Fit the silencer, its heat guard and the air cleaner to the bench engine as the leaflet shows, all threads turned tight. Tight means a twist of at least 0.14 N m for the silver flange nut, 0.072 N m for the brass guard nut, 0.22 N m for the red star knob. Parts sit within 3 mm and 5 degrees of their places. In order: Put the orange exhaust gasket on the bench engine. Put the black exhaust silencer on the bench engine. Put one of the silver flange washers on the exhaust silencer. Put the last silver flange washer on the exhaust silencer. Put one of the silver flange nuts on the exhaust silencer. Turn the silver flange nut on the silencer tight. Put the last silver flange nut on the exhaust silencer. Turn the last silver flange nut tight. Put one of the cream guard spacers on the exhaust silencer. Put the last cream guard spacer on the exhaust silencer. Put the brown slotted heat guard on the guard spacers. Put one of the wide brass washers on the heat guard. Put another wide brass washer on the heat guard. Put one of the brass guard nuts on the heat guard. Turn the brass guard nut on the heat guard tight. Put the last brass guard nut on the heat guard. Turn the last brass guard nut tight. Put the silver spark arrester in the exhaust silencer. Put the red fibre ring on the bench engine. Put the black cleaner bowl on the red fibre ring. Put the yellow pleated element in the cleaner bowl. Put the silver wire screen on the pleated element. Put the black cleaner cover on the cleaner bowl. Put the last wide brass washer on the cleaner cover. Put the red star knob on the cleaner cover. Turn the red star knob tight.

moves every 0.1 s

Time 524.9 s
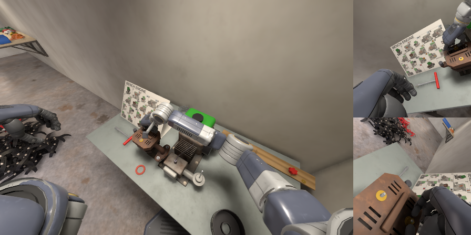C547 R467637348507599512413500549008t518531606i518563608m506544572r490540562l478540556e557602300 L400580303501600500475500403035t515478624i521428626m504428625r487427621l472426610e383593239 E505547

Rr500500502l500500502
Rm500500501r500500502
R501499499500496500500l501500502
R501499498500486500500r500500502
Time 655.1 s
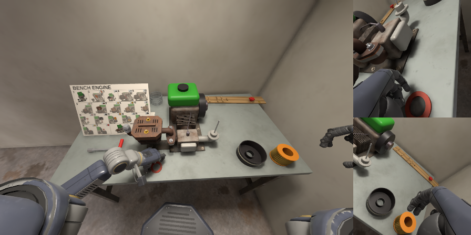C547 R616580287500600500490500600044t515517624i523576625m506576625r490540566l478539560e622588213 L476652305503600496427500432038t515490614i515417615m506456574r490460566l478461560e393611243 E505547

L500510498t500498497i500502497
L500506499t501495500i501505500m500500499l501500499
L499504499t501498497i501503495m501500500l501500500
L499504500t501495495i501504495e498497501
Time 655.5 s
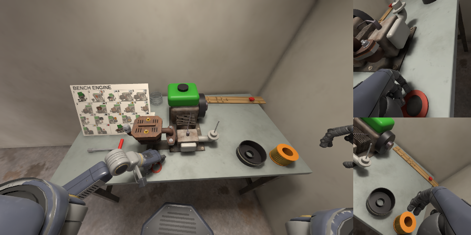C547 R616580287500600500490500600044t515517624i523576625m506576625r490540566l478539560e622588213 L476655305503600496427500432034t515487611i516421611m506456574r490460566l479461560e393611243 E505547

L499505500e496494504
Li500504497e494493505
Lt499498502i500504500m499500499r500500499l500500499
Lm499500498r500500498l500500498e497496503
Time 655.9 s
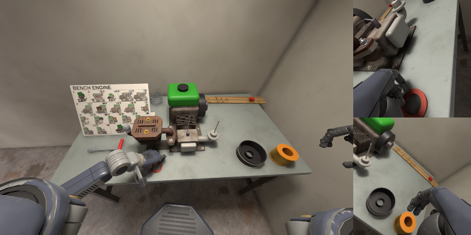C547 R616580287500600500490500600044t515517624i523576625m506576625r490540566l478539560e622588213 L477656305504600496427500432031t515485608i516422608m506456574r490460566l479461559e391609244 E505547

Lm500500497r500500497
Lt501496499i501505498l500500498
hold
hold
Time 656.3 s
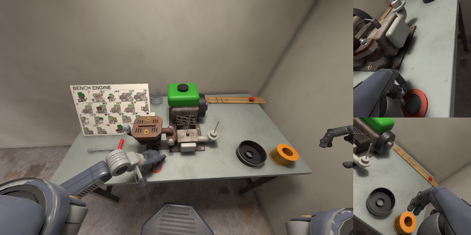C547 R616580287500600500490500600044t515517624i523576625m506576625r490540566l478539560e622588213 L476656305503600496427500432031t516485608i516422608m507456571r490460563l479461557e391608245 E505547

L500497499
L500492499
L500486497
L500481496t500495499i501505499m500500498r500499499l500499499
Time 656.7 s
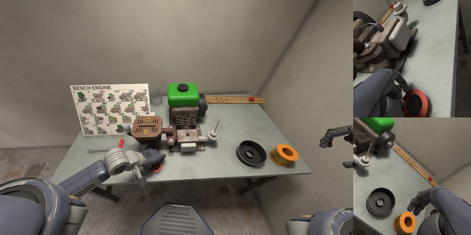C547 R616580287500600500490500600044t515517624i523576625m506576625r490540566l478539560e622588213 L477651304503600496427500432030t516485608i516423608m507456571r490460563l479461557e391607245 E505547

L502476494
L504472493t500493498i501506498m500500498r500499498l500499498
L508467493
L513463494t500492498i501508498m500500499
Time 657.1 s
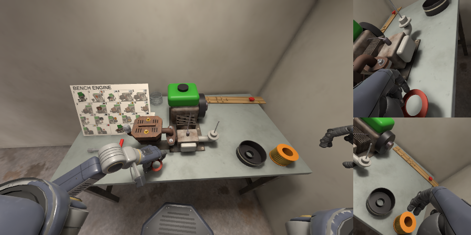C547 R616580287500600500490500600044t515517624i523576625m506576625r490540566l478539560e622588213 L480638301503600497427500432030t516485608i516422608m507456569r490459561l478459555e391607250 E505547

L520461497
L526460501t500491498i501509497m500500498r499500499l500500499
L530462504
L533465507t500489498i501511497r500499498e534486574
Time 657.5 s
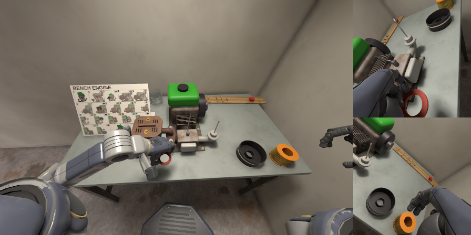C547 R616580287500600500490500600044t515517624i523576625m506576625r490540566l478539560e622588213 L491621302503600496427500432030t516485608i516423608m507456567r490459560l478459554e401610275 E505547

L537468510500499500500e538478571
L540470512500499499500t500488497i502512496m500499498r500499498l501500499e543475561
L542473514499498498500e544475549
L542476516499497498500t500486496i502513496l500499498e543476539
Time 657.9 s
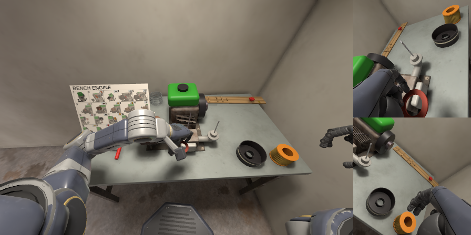C547 R616580287500600500490500600044t515517624i523576625m506576625r490540566l478539560e622588212 L509608309505600495429500430030t516485608i516423608m507455565r490458558l479459553e419599302 E505547

L542479518499496498500e541477531
L542481520498495497500t500485496i502514495m500500499r500499499
L542484522497494495500
L542487524497493494500t499484496i502516495m500500498r500499499
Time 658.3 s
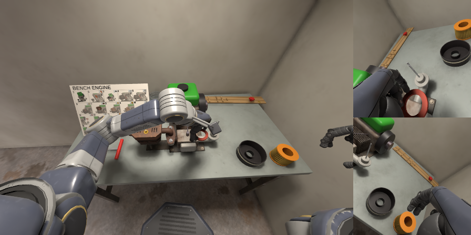C547 R616580287500600500490500600044t515517624i523576625m506576625r490540566l478539560e622588212 L526601317509599492434500425030t517484608i516422608m507455564r490457557l478458552e437590314 E505547

L540491526496491494500
L539493529496489493500e530492505
L535498531496489493500e524494503
L530502532497490493500
